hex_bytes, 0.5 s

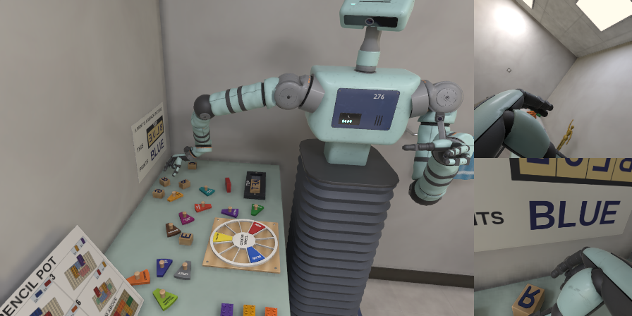R -294 652 1197, -46 75 -47, -72 0 70, 37, tips 12 5 105, 13 73 106, 5 36 62. L 386 230 532, -98 -4 -22, -22 24 94, 81, tips 13 10 103, 18 -89 104, 3 -89 105. Base. Camera 710, 1 43 90, 100 -3 0

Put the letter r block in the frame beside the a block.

7F58099C47F27F27EE9908028328008007E4800800800800800800800800800800000800800800800800800800800800800800800
